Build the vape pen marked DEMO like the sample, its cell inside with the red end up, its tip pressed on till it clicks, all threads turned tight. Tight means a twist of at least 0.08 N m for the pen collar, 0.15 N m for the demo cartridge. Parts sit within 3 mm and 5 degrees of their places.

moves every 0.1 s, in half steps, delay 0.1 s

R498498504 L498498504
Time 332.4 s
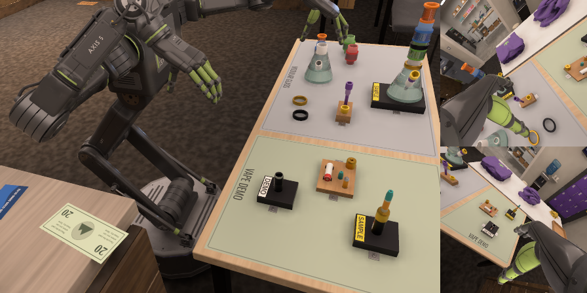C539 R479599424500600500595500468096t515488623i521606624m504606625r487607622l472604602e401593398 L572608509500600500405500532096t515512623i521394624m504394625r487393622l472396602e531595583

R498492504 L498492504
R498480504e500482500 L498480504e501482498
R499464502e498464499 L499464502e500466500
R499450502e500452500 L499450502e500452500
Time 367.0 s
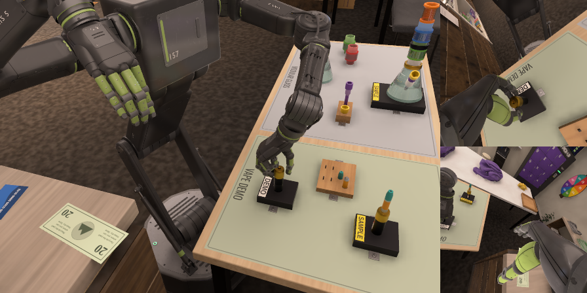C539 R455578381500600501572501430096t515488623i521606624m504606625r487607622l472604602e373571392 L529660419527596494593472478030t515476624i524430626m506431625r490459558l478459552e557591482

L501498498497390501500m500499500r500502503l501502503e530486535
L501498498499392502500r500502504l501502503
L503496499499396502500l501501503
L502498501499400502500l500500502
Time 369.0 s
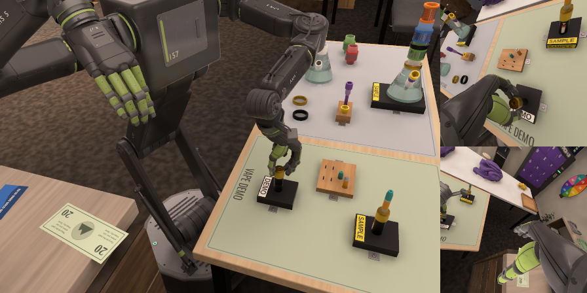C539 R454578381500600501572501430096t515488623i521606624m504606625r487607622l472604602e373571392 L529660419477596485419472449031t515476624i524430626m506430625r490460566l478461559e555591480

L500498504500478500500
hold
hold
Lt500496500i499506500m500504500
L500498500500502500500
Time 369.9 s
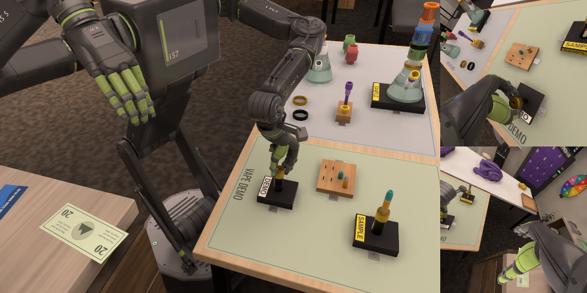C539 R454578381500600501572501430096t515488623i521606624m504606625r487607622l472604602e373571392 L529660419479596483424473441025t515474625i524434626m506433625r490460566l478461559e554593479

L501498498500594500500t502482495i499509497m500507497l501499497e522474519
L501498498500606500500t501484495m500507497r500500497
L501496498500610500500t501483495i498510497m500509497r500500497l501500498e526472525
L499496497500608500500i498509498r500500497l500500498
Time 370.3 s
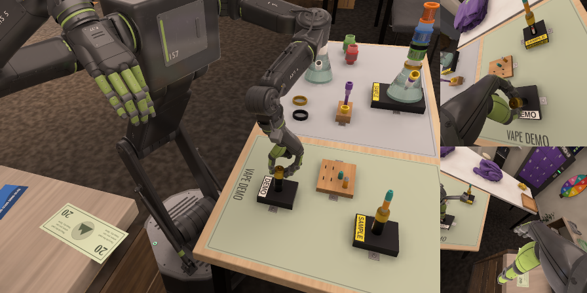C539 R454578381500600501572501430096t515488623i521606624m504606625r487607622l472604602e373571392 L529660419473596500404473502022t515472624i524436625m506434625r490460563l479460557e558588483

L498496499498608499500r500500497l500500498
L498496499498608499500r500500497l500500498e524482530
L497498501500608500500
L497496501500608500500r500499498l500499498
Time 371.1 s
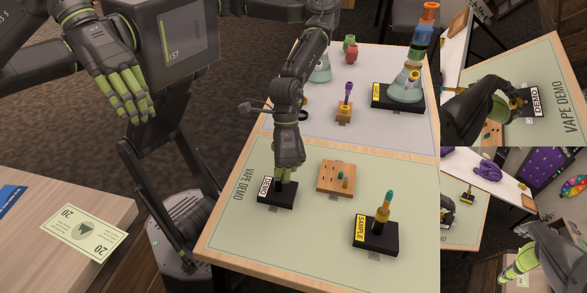C539 R454578381500600501572501430096t515488623i521606624m504606625r487607622l472604602e373571392 L529660419502596527504473596022t516472624i524435626m506434625r490459558l479459552e566582492

L498498504500590500500
L500498504500592500500m499508497r500499499l500499499e490520487
L500498504503596499500
L500498504503602499500
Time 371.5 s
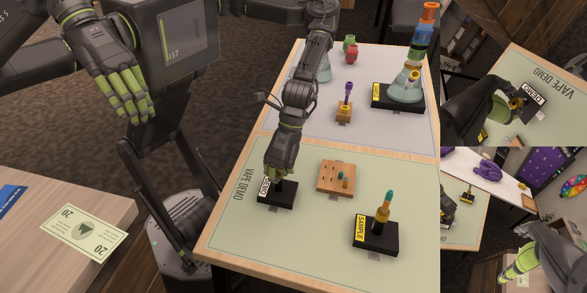C539 R454578381500600501572501430096t515488623i521606624m504606625r487607622l472604602e373571392 L528660419519596519565473571022t516472624i524435626m506434625r490458557l478458551e565585492

L502498505502606501500
L501498507501608498500e471512463
L501498507501610498500
L504498506501610498500
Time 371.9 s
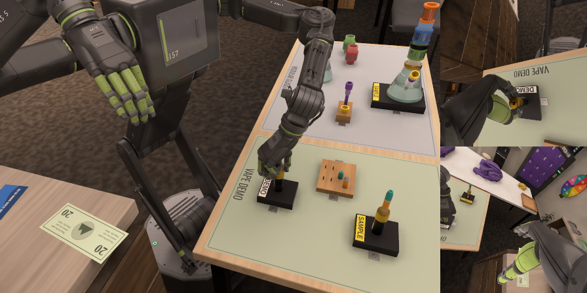C539 R454578381500600501572501430096t515488623i521606624m504606625r487607622l472604602e373571392 L528660419527596500596473504022t517472624i524435626m506434625r490458556l478458551e560590486

L504498506501610498500e464498458
L505498504501610498500
L505498504502610496500e469488466
L505498504502610496500
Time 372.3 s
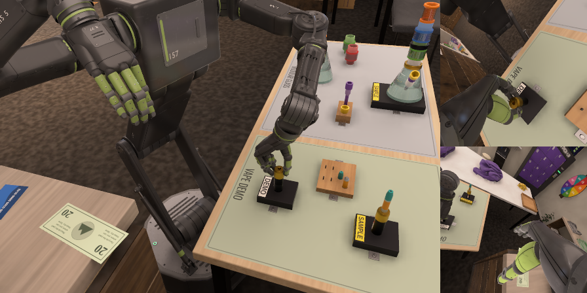C539 R454578381500600501572501430096t515488623i521606624m504606625r487607622l472604602e373571392 L529660419519596480568472432022t517472624i524435626m505434625r490458556l478458551e554590479

L505498502501604498500
L504498502501564498500
L501498503501522498500
hold
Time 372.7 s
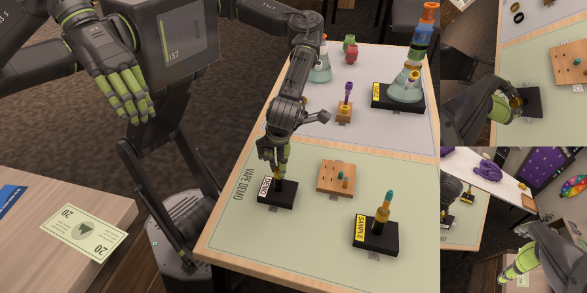C539 R454578381500600501572501430096t515488623i521606624m504606625r487607622l472604602e374572391 L529660419502596472510472404022t516471624i524435626m505434625r490458556l478458551e551588475

L499498502
Lt500488497i499508498m501506498
L499498502498498499500t500496499i500503499m500502499
L499498502498492499500t500501500i500499500m500499500e497494497
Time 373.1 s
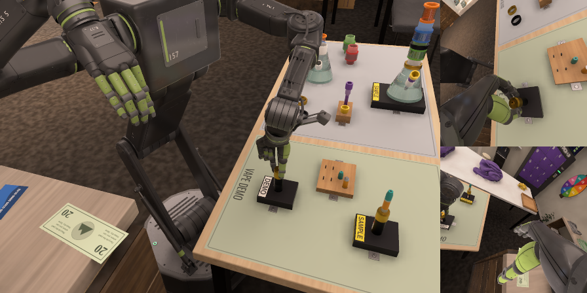C539 R454578381500600501572501430096t515488623i521606624m504606625r487607622l472604602e374572391 L529660419502596473509473404022t515472624i524435626m506434625r490458556l478458551e551588475

L499498502498470499500t500503500i500497500m499497500e499498497
L497498501498444499500t500503500i499496500m500496500
L496498500499418502500m500498500
L496496500499398502500m501500500e518508519
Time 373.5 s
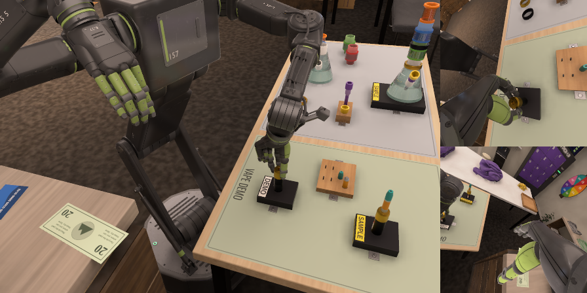C539 R454578381500600501572501430096t515488623i521606624m504606625r487607622l472604602e373571392 L529661419509596474530472409028t515474624i524432626m505431625r490458556l478458551e551588475

L497498501499388502500m500501500
L498498499500388500500
L498498499500388500500e529500533
L500496500499386502500
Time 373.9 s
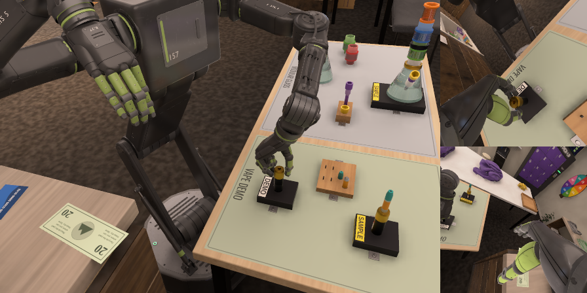C539 R454578381500600501572501430096t515488623i521606624m504606625r487607622l472604602e373572391 L529660419525596488586472458030t515476624i523430626m506431625r490458556l478458551e556590481

L501496498499388502500i500499500r500501502l500501501
L501498498499390502500e527484534
L503498499500394500500l501501502
L502498501500400500500i500501500r500502503l501501504
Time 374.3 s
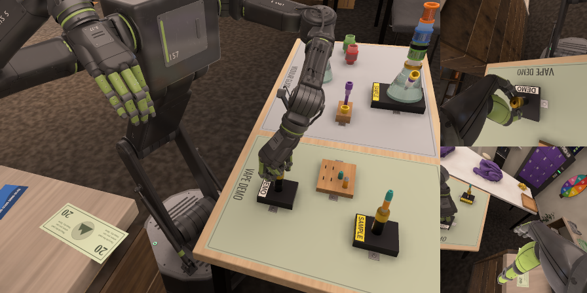C539 R454578381500600501572501430096t515488623i521606624m504606625r487607622l472604602e373571392 L529660419525596510589473537030t515476624i523429626m505431625r490459557l478459552e563588489

L502498501499404502500m501500500r500501506
L502498501499406502500m501499500l500501502e508470508
L502498501500406500500r500500504l501502503e502480501
L503498503500404500500
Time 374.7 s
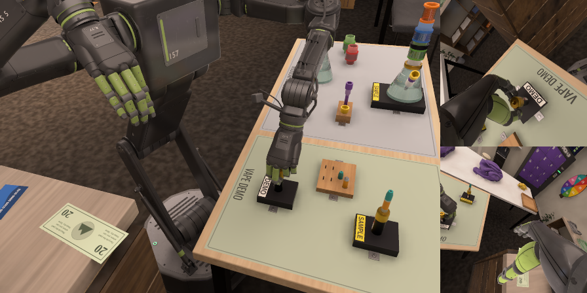C539 R454578381500600501572501430096t515488623i521606624m504606625r487607622l472604602e373571392 L529660419512596524542473587030t515476624i523430626m506431625r490460563l478460555e566582492

L503498503499404502500r500500502l501501503
L505498504499398502500
L503498503500392500500
L503498503500388500500l500499501e479508469
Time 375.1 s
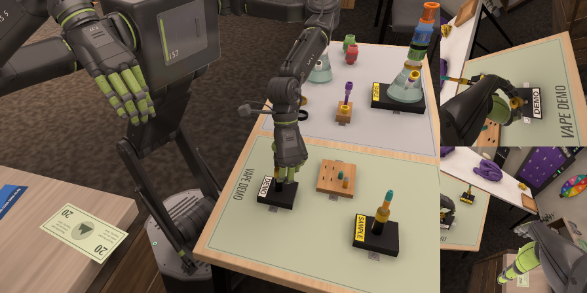C539 R454578381500600501572501430096t515488623i521606624m504606625r487607622l472604602e373571392 L529660419492596526473473592030t515476624i523430626m506430625r490460566l479462559e565582492

L502498505500386500500
L502498505500386500500e473516466
L501498507499386502500
L501498507499388502500e471520467
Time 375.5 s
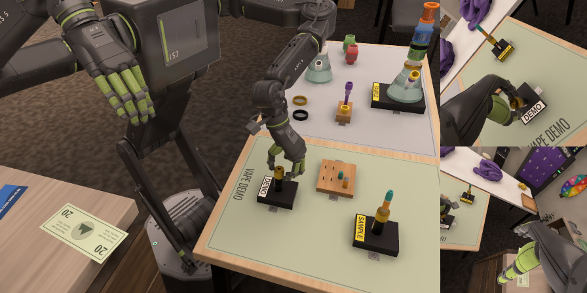C539 R454578381500600501572501430096t515488623i521606624m504606625r487607622l472604602e373571392 L529660419476596511413473541030t515476624i523430626m506430625r490460566l479461560e561585486

L500500509502388501500
L499498508502388501500e469526471
L498498505500392500500e473524477
L498498504500432500500
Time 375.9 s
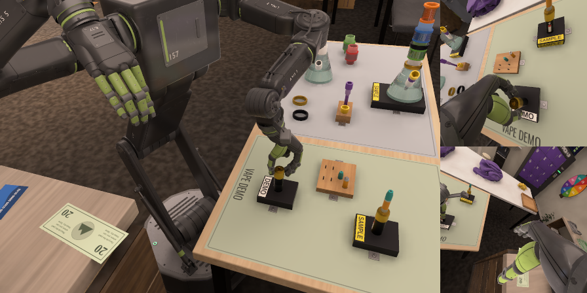C539 R454578381500600501572501430096t515488623i521606624m504606625r487607622l472604602e373571392 L529660419475596488412472462030t515476624i523430626m506430625r490460566l479461560e555590480

L498498504500474500500
hold
hold
Lt500495500i500506500m500504500
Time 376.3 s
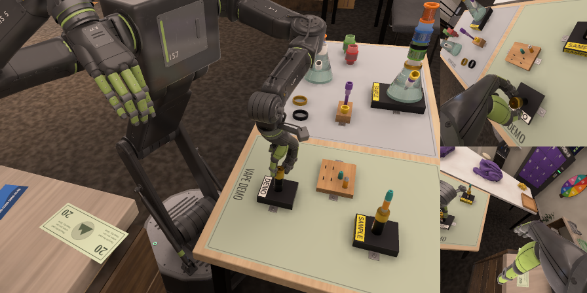C539 R454578381500600501572501430096t515488623i521606624m504606625r487607622l472604602e374572391 L529660419480596481428473436030t515476624i523430626m506430625r490460566l479461560e553592478

L501498503500504500500
L501498503500512500500t500495500i500507499m500504500
L502498501498524499500t500499500i500503499m500499500
L500498500498550499500t500493498i500505498m500502499l500500499
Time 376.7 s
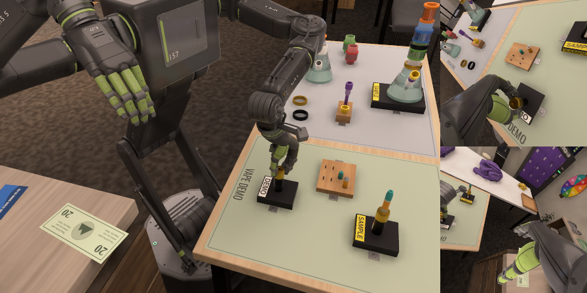C539 R454578381500600501572501430096t515488623i521606624m504606625r487607622l472604602e373572391 L529660419479596483426473439025t515473625i524434626m506433625r490460566l479461560e553592478

L500498500500576500500t501486496i499507498m500505498r500500497l500500497e515478511
L501498498500596500500t501482494i499509497m500508497
L501498498500604500500t501483495i498510498r500500497l501500497
L501498498500608500500r500500497l501499498e525478527
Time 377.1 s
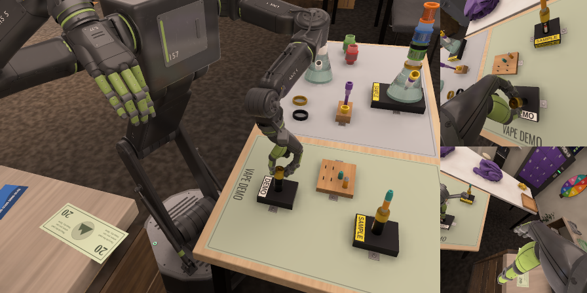C539 R454578381500600501572501430096t515488623i521606624m504606625r487607622l472604602e373572391 L529660419473596495405473485022t515472624i524435625m506433625r490460564l479461557e557588481

L500498500500610500500l501499498
L498498499500610500500r500500497l500500498e526480531
L498498499500610500500l500500498
L497498501500610500500i499508497r500499497l500500498e519490526
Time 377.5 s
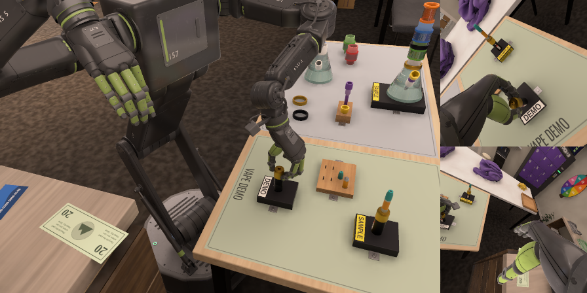C539 R454578381500600501572501430096t515488623i521606624m504606625r487607622l472604602e373571392 L529660419479596516424473559022t516472624i524436626m507434624r490460560l479460555e562584487

L499498502500606500500
L499498502500602500500r500499498l500499498e511490516
L499498502499598502500e503486503
L499498502499594502500
